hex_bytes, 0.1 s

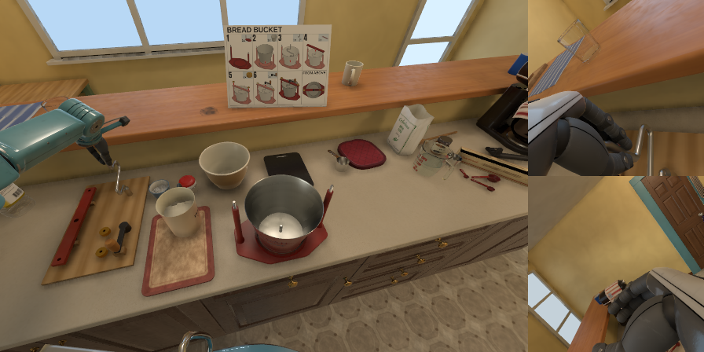R 484 60 364, 8 14 99, 100 0 -8, 40, tips 15 19 124, 21 74 125, 4 74 125. L -514 458 516, 0 100 0, 85 0 -53, 3, tips 15 -36 124, 24 -53 126, 7 -56 125. Base. Head 5 46. Camera 642, 0 72 70, 100 0 0

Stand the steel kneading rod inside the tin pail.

8008008008008008009488008008008008008008008008008008007BD800800800FFF800800800800800800800800800800800800800800
